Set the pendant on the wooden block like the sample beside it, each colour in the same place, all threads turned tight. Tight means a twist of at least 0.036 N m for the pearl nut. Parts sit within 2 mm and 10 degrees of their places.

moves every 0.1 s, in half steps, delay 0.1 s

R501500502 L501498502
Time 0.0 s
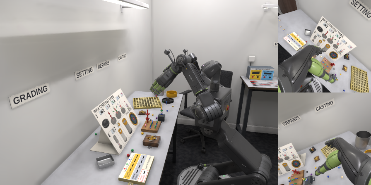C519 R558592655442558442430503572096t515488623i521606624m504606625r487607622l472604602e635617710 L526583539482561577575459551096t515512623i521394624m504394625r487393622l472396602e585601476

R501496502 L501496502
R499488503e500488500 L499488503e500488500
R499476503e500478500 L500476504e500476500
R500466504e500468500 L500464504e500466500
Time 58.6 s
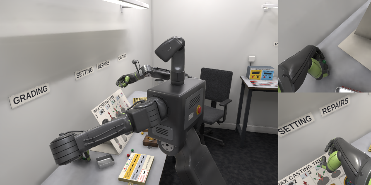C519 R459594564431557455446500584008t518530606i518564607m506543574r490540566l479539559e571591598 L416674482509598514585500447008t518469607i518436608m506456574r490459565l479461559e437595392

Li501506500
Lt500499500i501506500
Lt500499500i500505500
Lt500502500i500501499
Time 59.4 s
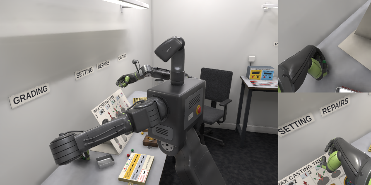C519 R459594564431557455446500584008t518530606i518564607m506543574r490540566l479539559e571591598 L416673482509599514585500447003t518467605i519442608m506456572r490459563l479460557e437595392

L498468486496494502500t500498499m500500497r500500497l501499498
L495456469491488504500t499499500i500503499m500500497l501499498
L488448446489484505500t499500500m500500497r500499498l500500498
L483446424487482506500l500500499
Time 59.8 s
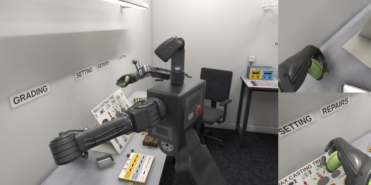C519 R459594564431557455446500584008t518530606i518564607m506543574r490540566l479539559e571591598 L415665475506599510589499454003t518467606i518442608m506456568r490459560l479460555e440591387

L481448414485478507500
L481450414484478508500
L482456427485480507500t500498499
L487466442487484506500i501504498l500500499
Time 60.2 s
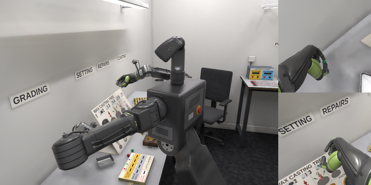C519 R459594564431557455446500584008t518530606i518564607m506543574r490540566l479539559e571591598 L410655457500600500595500468003t518467606i518442608m506456567r490459560l479460554e448587376

L494480468493490503500t500497498m500500499r500499499
Lm500500498r500499498l500499498
hold
Lt500499499
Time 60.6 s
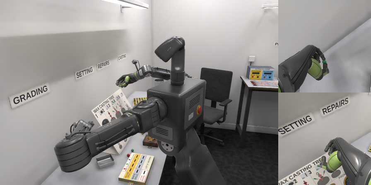C519 R459594564431557455446500584008t518530606i518564607m506543574r490540566l479539559e571591598 L409653453499600497596500473002t518466606i519442608m506456565r490458558l478459553e450586374

Li500503499l500500501
Lm500500501r500501501
Lm500500502r500501502l501501502 B497499500
Lt500500499 B490494500
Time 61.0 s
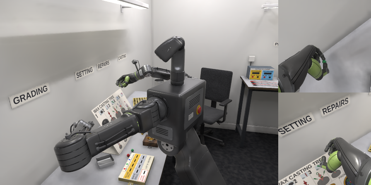C519 R459594564431558455446500584008t518530606i518564607m506543574r490540566l479539559e571591598 L409653453499600497596500473002t518466606i518442608m506456566r490458559l478459554e450586374

B479488500
B469481500
B459476500
B452471500
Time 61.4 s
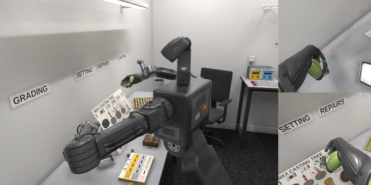C519 R474594562431558455446500584008t518530606i518564607m506543574r490540566l479539559e587590596 L423653451499600497596500473003t518467606i518442608m506456567r490459560l479460554e465586372

Lt500499500i501503498m500500501 B447469500
B445467501
B445468501
B448469500
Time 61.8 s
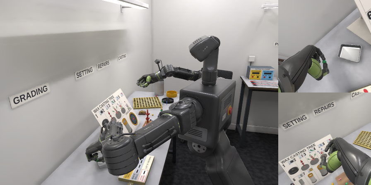C519 R501594559431557455445500584008t518530606i518564607m506543574r490540566l479539559e613591593 L451653448499600497596500473003t518467606i519442608m506456568r490459560l479460554e492586369

Lm500500499 B453472500
Lt500498499 B460476500
Lr499500499l500500499 B467481500
B478487500
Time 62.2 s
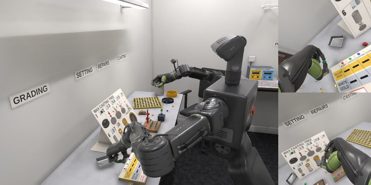C519 R523593557431557455446500584008t518530606i518564607m506543574r490540566l479539559e633591591 L472652446498600497596501473002t518467606i519442608m506456567r490459560l479460554e512586367

L493502499499500498500m500500499 B489493500
Lr500499499 B498495500
B502490500
B503480500
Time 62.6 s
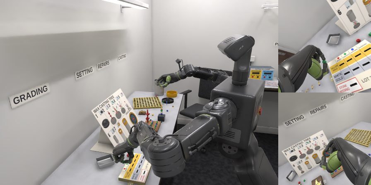C519 R525594557432558455446500584008t518530606i518564607m506543574r490540566l479539559e637591592 L475653446500600497596500473002t518466606i519442608m506456566r490458559l478460553e516586369

B504468500
B505458500
B506451500
B507445499
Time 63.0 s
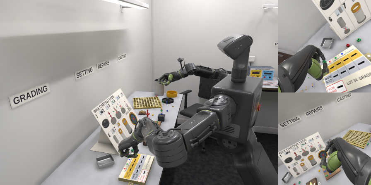C519 R533594570431558455446500584008t518530606i518564607m506543574r490540566l479539559e644591602 L483653459499600497596500473002t518466606i519442608m506456566r490458558l478460553e522586379

B507441499
B508438500
B508437500
B508438500
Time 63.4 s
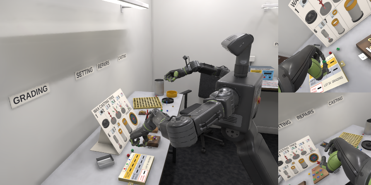C519 R547594596431558455446500584008t518530606i518564607m506543574r490540566l479539559e659591630 L497653484499600496596500473002t518466606i519442608m506456566r490458558l478460553e538586406

B507442500
B507447500
B506455500
B505463500
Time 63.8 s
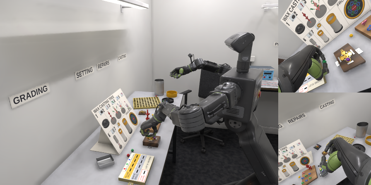C519 R560594617431557455446501584008t518530606i518564607m506543574r490540566l479539559e671591650 L509652506499600496596500473002t518466606i519442608m506456566r490458558l478460553e550586427

B504471500
B503481500
hold
L500500496
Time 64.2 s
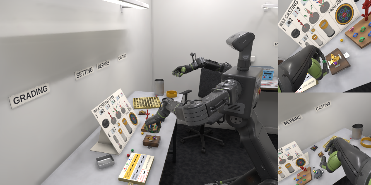C519 R564594625431557455446501584008t518530606i518564607m506543574r490540566l479539559e675591657 L513652513499600496596500473002t518466606i519442608m506456566r490458558l478460553e554586434

hold
hold
hold
hold
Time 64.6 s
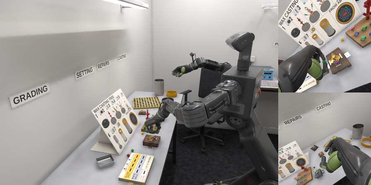C519 R563594623431558455446500584008t518530606i518564607m506543574r490540566l479539559e675591657 L513653512499600496596500473002t518466606i519442608m506456566r490458558l478460553e554586434

hold
hold
hold
L498516501
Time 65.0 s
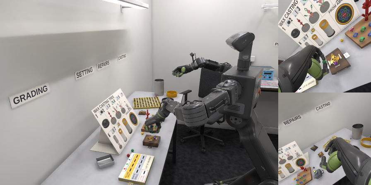C519 R563594624431557455446500584008t518530606i518564607m506543574r490540566l479539559e675591658 L513653513499600496596500473002t518466606i519442608m506456566r490458558l478460553e554586434

L497532503
L497534503
L496528502501500502500
L498514501
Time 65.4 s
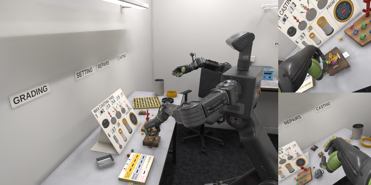C519 R563594624431558455446500584008t518530606i518564607m506543574r490540566l479539559e675591658 L512660513499600497596500473002t518466606i519442608m506456566r490458558l478460553e552587436

hold
L502498499
hold
hold
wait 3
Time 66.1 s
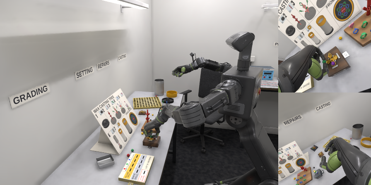C519 R563594624431557455446500584008t518530606i518564607m506543574r490540566l479539559e675591658 L512660513499600497596500473002t518466606i519442608m506456566r490458558l478460553e552588437

hold
L503496501
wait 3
L506498517
L509498533
L509498540
L509502538
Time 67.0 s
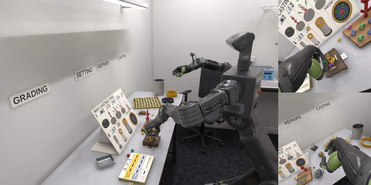C519 R563594624431558455446500584008t518530606i518564607m506543574r490540566l479539559e675591658 L512660518499600497596500473002t518466606i519442608m506456566r490458558l478460553e548589441

L507508525
L506514513
L505516502
L504512498
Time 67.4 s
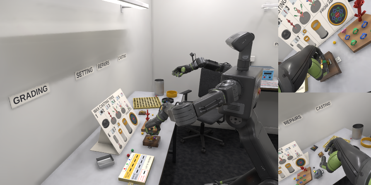C519 R563594624431557455446500584008t518530606i518564607m506543574r490540566l479539559e675591658 L513662523499600497596500473002t518466606i519442608m506456566r490458558l478460553e545590444

L502508499
L501506502
L502502504
L504500505i500504498
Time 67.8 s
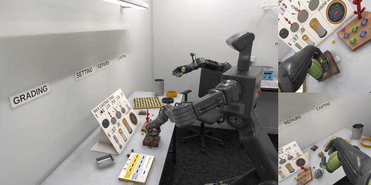C519 R563594624431557455446500584008t518530606i518564607m506543574r490540566l479539559e675591658 L513665523499600497596500473002t518466606i519442608m506456566r490458558l478460553e545591445

Ll500499499
L503500503502500499500i501505498m500499499r500500499
L503498501512500497500t500498499m500499498
L503498497519500493500i501504498
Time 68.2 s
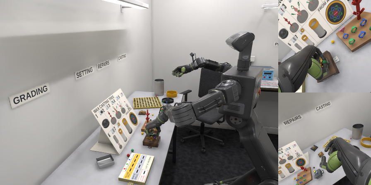C519 R563594624431557455446500584008t518530606i518564607m506543574r490540566l479539559e675591658 L514665524499600498596500473003t518466606i518442608m506456565r490458558l478459553e545591444

L503498497515500495500t500499499i500501499m500501500
Lt500501500i499499500m500501502r500500501
R503498501 Lt500504501i499497500
Lt500505502i499497500m500500501
